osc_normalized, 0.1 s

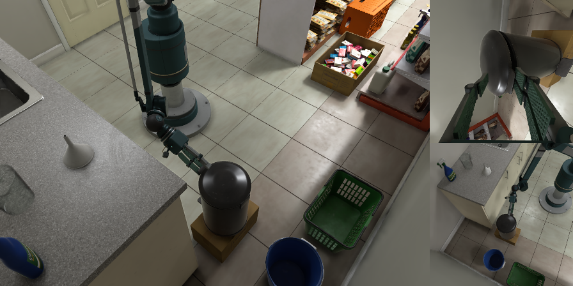R 207 -928 611, 67 -48 -56, -45 34 -83, 70. Camera 249 -1735 1837, 2 61 -79, 100 -7 -3

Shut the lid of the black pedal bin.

[-0.002, 0.001, -0.058, 0.000, 0.000, 0.000, 0.14]
